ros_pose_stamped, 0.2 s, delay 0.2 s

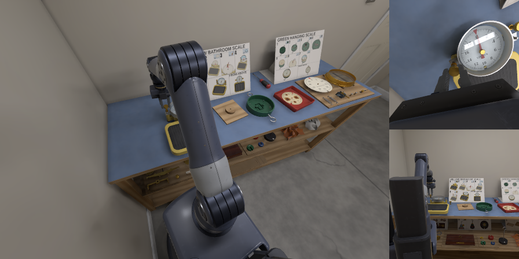R 593 -53 123, -1 -1 -100, -31 -95 1, 25. Base. Camera 6 115 675, 53 -31 -79, -51 -86 0
pose: {position: {x: 0.5929, y: -0.0526, z: 0.1231}, orientation: {x: 0.988, y: -0.157, z: -0.005, w: 0.005}}
gripper: {position: 0.0247}
base: {forward: 0.0000, left: 0.0000, turn_left: 0.000}

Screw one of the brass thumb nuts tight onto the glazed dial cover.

pose: {position: {x: 0.5936, y: -0.0526, z: 0.1182}, orientation: {x: 0.988, y: -0.156, z: -0.005, w: 0.005}}
gripper: {position: 0.0188}
base: {forward: 0.0000, left: 0.0002, turn_left: 0.000}
